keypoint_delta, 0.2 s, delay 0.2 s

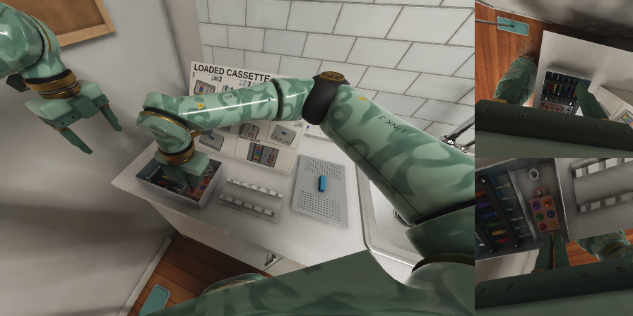R -122 374 224, 0 100 0, 93 0 -37, 4. L -346 276 300, -1 100 -1, 37 1 93, 78. Base. Head -13 50. Camera 466, 0 77 64, 100 0 0

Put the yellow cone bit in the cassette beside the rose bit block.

R500534498506499499498499502 B500500500 E501500
